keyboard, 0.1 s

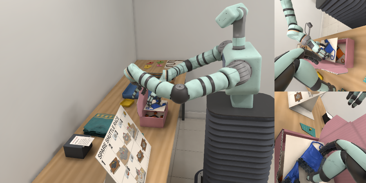R 73 706 1390, -5 100 5, -87 -2 -49, 60, tips 12 6 104, 17 78 105, 4 80 106. L -29 572 1252, -32 93 21, -70 -8 -71, 68, tips 13 1 104, 17 -79 105, 4 -79 105. Base. Camera 821, -3 40 92, 100 6 0

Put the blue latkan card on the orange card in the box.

R> a6 f12 w1 q1 x15 L> x11 thumb 0 -3 0 index 0 3 0 middle 0 5 0
